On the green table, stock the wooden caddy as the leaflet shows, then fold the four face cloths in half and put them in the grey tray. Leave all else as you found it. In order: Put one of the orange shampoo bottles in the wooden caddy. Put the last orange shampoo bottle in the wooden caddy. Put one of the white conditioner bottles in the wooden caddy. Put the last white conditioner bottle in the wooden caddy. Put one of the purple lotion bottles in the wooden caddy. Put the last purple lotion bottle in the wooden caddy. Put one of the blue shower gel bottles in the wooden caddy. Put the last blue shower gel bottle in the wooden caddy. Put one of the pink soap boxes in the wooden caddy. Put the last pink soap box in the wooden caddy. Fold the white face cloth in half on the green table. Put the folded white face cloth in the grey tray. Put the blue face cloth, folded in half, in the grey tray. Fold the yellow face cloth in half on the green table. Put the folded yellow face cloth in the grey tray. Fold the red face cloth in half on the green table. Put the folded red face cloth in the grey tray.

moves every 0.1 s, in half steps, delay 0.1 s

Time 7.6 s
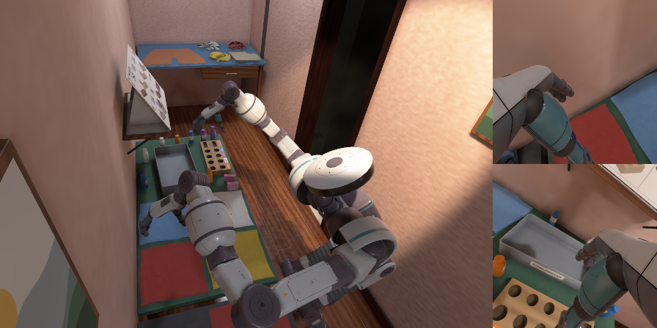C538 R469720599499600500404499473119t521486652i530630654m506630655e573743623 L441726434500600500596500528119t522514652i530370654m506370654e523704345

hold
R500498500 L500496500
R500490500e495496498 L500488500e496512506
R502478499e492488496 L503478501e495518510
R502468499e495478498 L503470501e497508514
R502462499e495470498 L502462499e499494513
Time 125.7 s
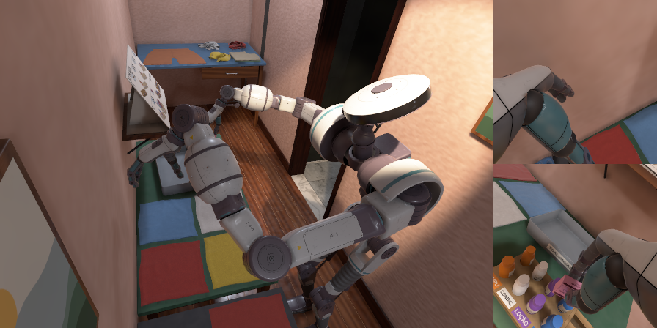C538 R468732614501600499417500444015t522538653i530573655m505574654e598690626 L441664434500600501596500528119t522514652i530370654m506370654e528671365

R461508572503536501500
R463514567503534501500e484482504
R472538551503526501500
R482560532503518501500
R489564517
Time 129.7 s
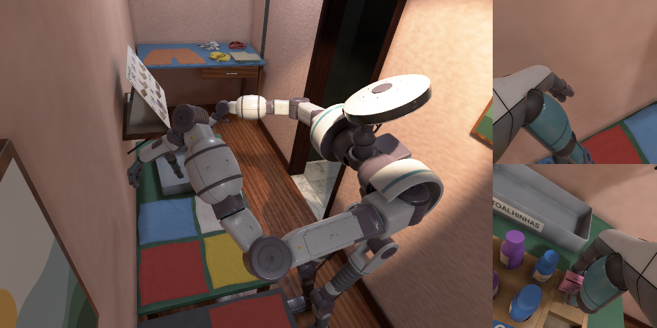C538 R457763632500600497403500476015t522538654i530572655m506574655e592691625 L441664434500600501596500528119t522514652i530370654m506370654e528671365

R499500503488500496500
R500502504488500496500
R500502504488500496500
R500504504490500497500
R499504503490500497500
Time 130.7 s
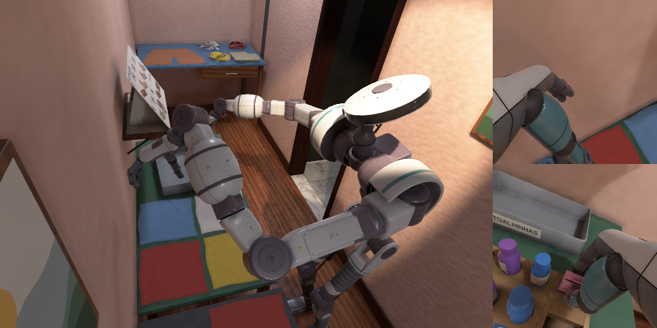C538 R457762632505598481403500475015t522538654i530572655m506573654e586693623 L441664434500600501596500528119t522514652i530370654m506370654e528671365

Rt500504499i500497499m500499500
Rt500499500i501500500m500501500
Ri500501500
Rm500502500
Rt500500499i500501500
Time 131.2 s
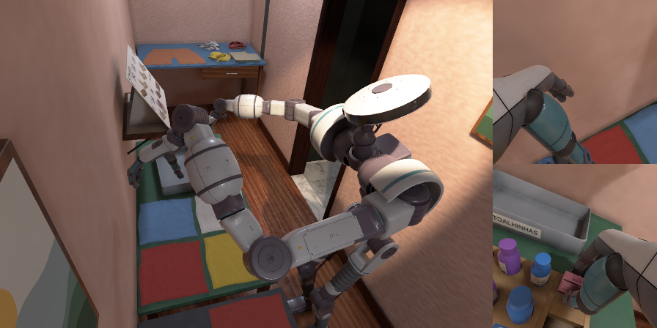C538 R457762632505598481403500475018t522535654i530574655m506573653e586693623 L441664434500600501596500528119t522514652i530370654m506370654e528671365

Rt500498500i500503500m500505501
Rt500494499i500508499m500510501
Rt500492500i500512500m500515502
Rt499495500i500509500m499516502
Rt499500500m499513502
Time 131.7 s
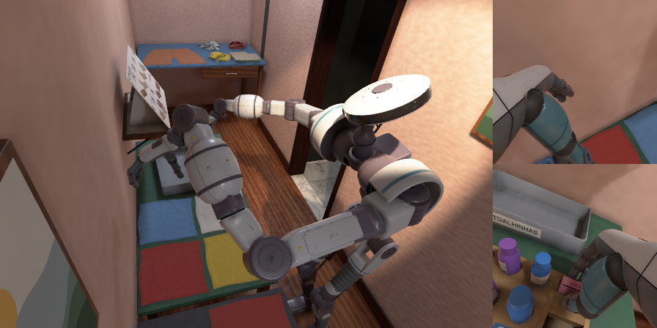C538 R457762632505598481403500475034t522528653i530584655m506583653e586693623 L441664434500600501596500528119t522514652i530370654m506370654e528671365

Rm499510502
Rm500503502
Rm500495500
Rm500493499
Rt500502500
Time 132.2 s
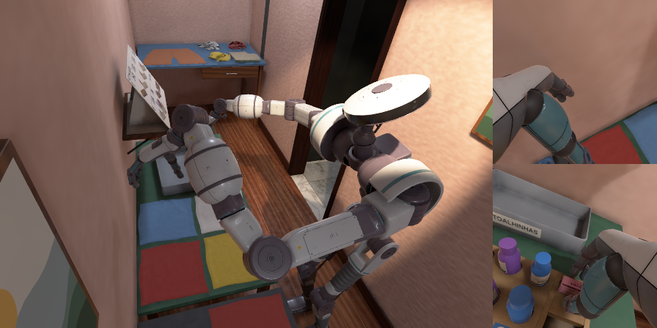C538 R457763632505598481403501475039t521529653i530586655m506590655e586693623 L441664434500600501596500528119t522514652i530370654m506370654e528671365

hold
R500500500t500499500i500502500m501500500
R501494502m500501500
R501482502t500498500
R500460500
R500442500
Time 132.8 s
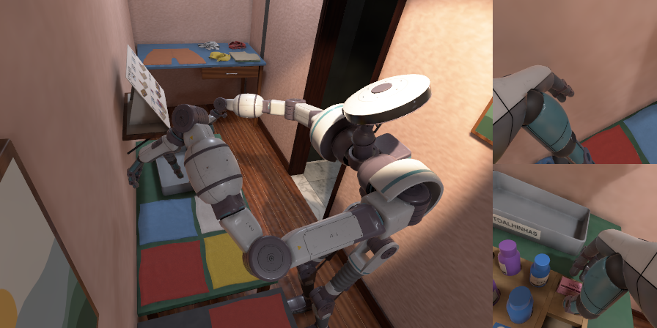C538 R457760633505598481403500475039t521528653i530588655m506588654e586692624 L440664434500600501596500528119t522514652i530370654m506370654e528671365

R501422502e506470511
R502414499500498500500
R511422479500488500500
R523444457501476502500
R530472444503468503500
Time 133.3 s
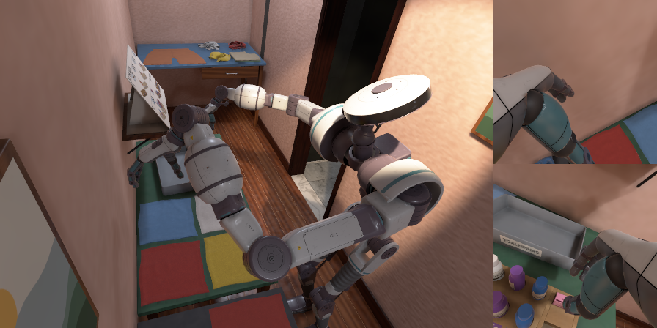C538 R459740630505598482405499470040t521528653i530588655m506589654e589688626 L441664434500600501596500528119t522514652i530370654m506370654e528671365

R534492436503466503500
R537500433501464504500e516514498
R537500433501462504500e515510499
R537502433501464502500e512512498
R537504433501464502500e510510498
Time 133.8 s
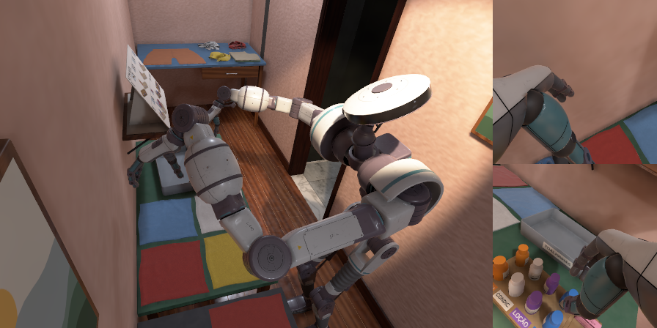C538 R470738611506599488421498438040t521528653i530588655m506589654e595693625 L441664434500600501596500528119t522514652i530370654m506370654e528671365

R537502433501462504500
R537502433501462504500
R537502433501464504500
R537502433501464502500
R539502432501464502500e503498501
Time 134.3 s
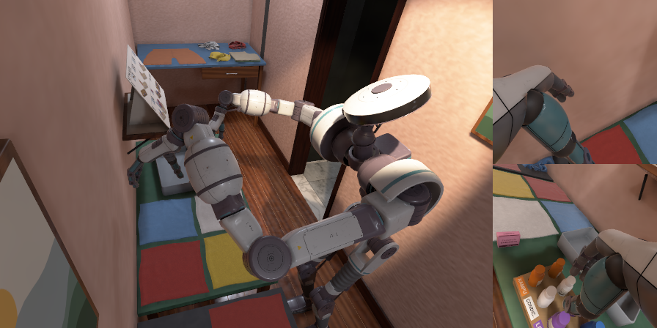C538 R478738595505600493444497417040t521528653i530588655m506589654e598695624 L441664434500600501596500528119t522514652i530370654m506370654e528671365

R538502430501464504500
R537502433501464504500
R537502433501462504500
R537502433501462504500
R539502432501464502500e491488503
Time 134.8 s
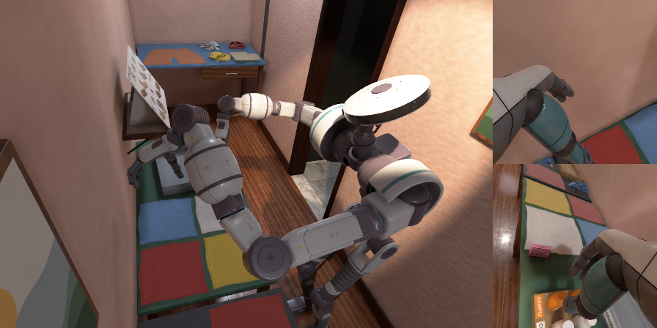C538 R488738578502600498475498403040t521528653i530588655m506589654e599696624 L441664434500600501596500528119t522514652i530370654m506370654e528671365

R539502432501464502500
R537504433501464504500
R535514427501468504500
R533530424501472502500
R529540429500478500500e477482502
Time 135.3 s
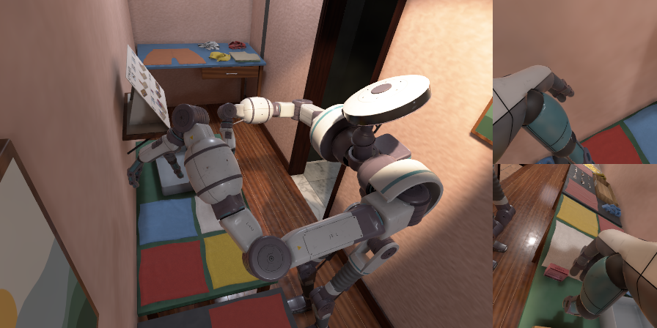C538 R498740559499600501506501400040t521528653i530588655m506589654e596693625 L441664434500600501596500528119t522514652i530370654m506370654e528671365

R523544436499484498500
R520546446497488499500
R517546453497490499500
R510546469498494501500
R505548483
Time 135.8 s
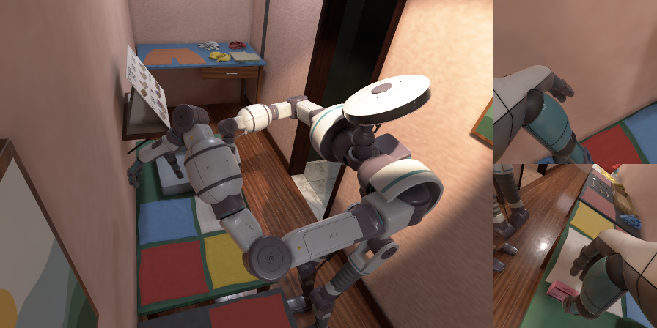C538 R504753543500600501520501402040t521528653i530588655m506589654e589689625 L441664434500600501596500528119t522514652i530370654m506370654e528671365

R502546495e496498500
R500538500e494494500
R500530500e495502498
R500522500
R500514500
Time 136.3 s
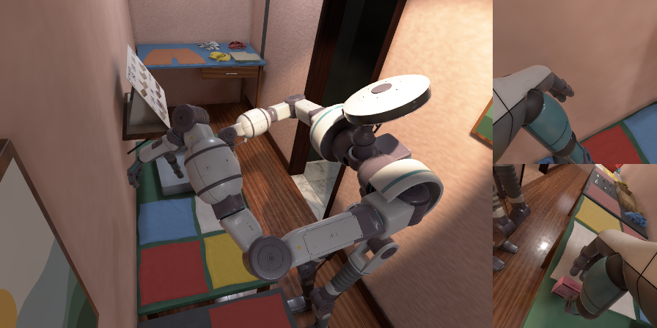C538 R504763542500600500520500402040t521528653i530588655m506589654e588688625 L441664434500600501596500528119t522514652i530370654m506370654e528671365

R502510499
hold
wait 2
Rt500504500i500495500m500496500
Rt500506500i500494500m500495500
Ri500493500m500495500
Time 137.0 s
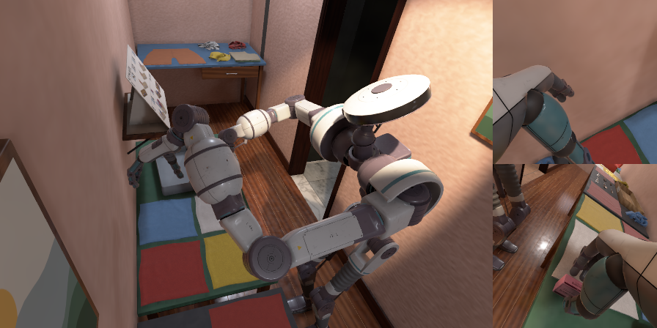C538 R504764542499600500520500402035t521530653i530585655m506586654e588689625 L441664434500600501596500528119t522514652i530370654m506370654e528671365

Rt500505500i500493500m500495500
Rt500504500i500493500m500495500
Rt500504500i500493500m500495500
Rt500504500i500493500m500495500
Rt500505500i500498499m500495500
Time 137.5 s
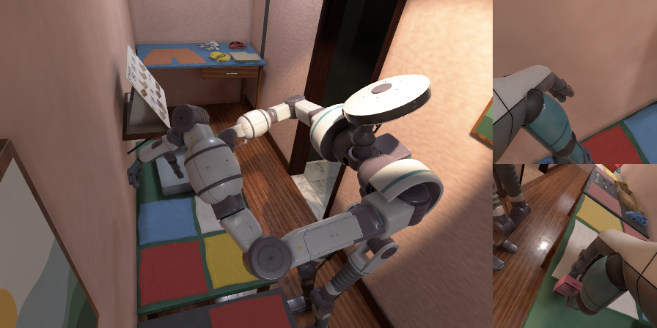C538 R504764542499600500520500402020t522536653i530576655m506579655e588689625 L441664434500600501596500528119t522514652i530370654m506370654e528671365

Rt500499500m500495500
Rm500498500
R500502500t500507498i499493499m500499499
Rt501514496i499491498m500498498
Rt501518495i499489497m500497498
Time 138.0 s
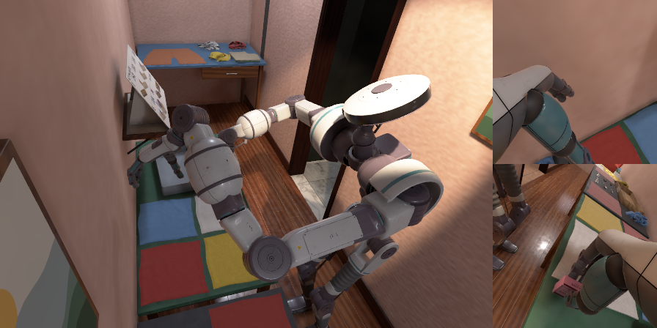C538 R504764542499600500520500402017t521536654i530573655m506575655e588689625 L441664434500600501596500528119t522514652i530370654m506370654e528671365

Rt502516496
Rm501496498
hold
Ri500489496
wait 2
R498492501500498500500
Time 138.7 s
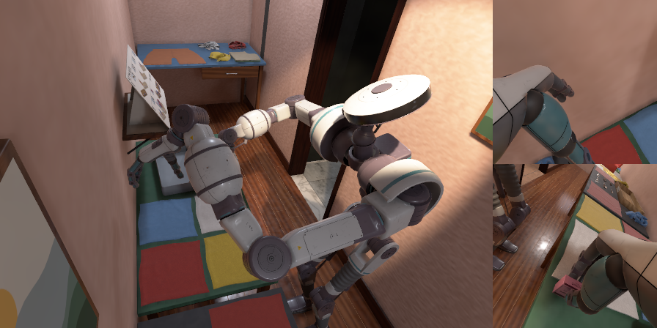C538 R504764542499600500520500402015t521538653i530573655m506575654e588689625 L441664434500600501596500528119t522514652i530370654m506370654e528671365

R500478500
R500458500
R502442499
R500422500
R501408502
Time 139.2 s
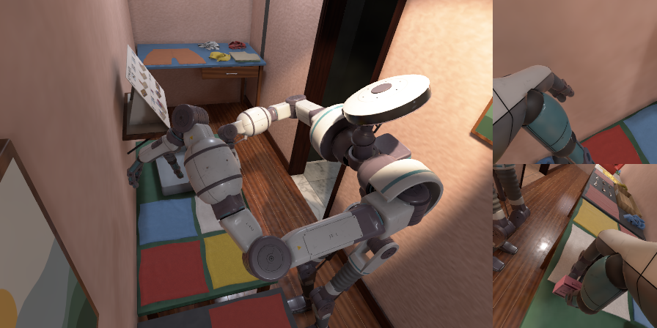C538 R504754542499600500521500402015t521538653i530573655m506575654e589689625 L441664434500600501596500528119t522514652i530370654m506370654e528671365

R497404510500506500500
R491412522501512497500e509502501
R483442547501522497500e522510501
R476474567500530500500e535522498
R473494576500534500500e540534494
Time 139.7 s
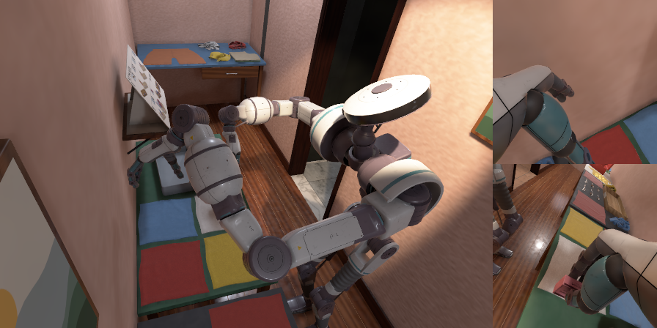C538 R502733548499600500511501401015t521538653i530573655m506575654e593690625 L441664434500600501596500528119t522514652i530370654m506370654e528671365

R472498579500536500500e536530493
R472502579502538499500
R473502576502538499500
R473500576502536499500
R474500578502536499500
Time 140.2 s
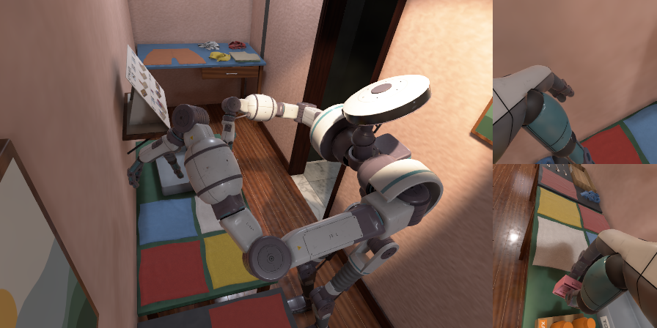C538 R495733568500600500478500403015t521538653i530573655m506575654e602698624 L441664434500600501596500528119t522514652i530370654m506370654e528671365

R472500579503536501500e520508497
R472500579501536502500e516504498
R471500577501536502500
R473502576503536501500
R471500577503536501500
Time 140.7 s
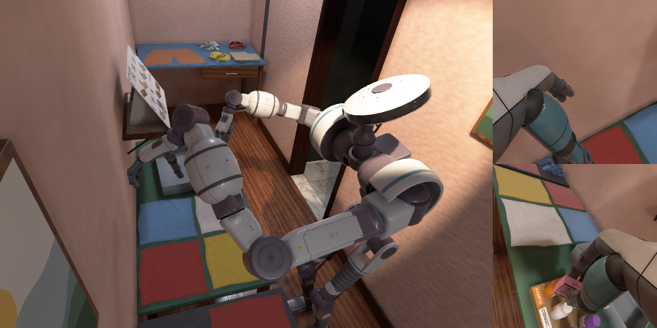C538 R488733590500600499447499415015t521538653i530573655m506575654e607701623 L441664434500600501596500528119t522514652i530370654m506370654e528671365

R473500576503536501500
R474500578503538501500
R472500579503538501500e501494502
R471502577503536501500e498488505
R471500577503536501500
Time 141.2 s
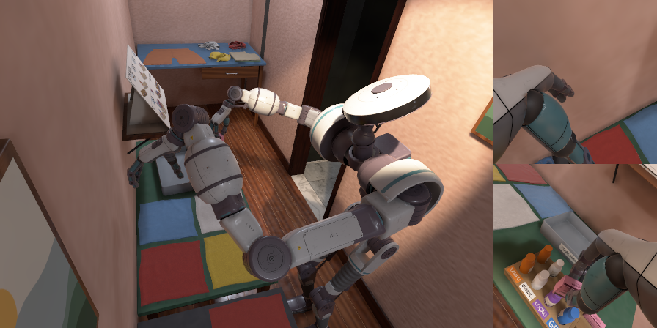C538 R481732611500600500421500439015t521538653i530573655m506575654e608701622 L441664434500600501596500528119t522514652i530370654m506370654e528671365

R473502576503536501500
R472502574503536501500
R474520569503534501500
R477538560503528501500
R486556537503518501500
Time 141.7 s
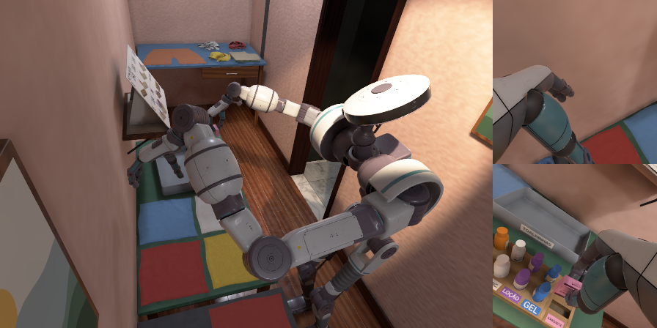C538 R473734631500600500405500467015t521538653i530573655m506575654e606700623 L441664434500600501596500528119t522514652i530370654m506370654e528671365

R493562515e503510497
R497562503501502502500
R498552501
R500540500
R500532500
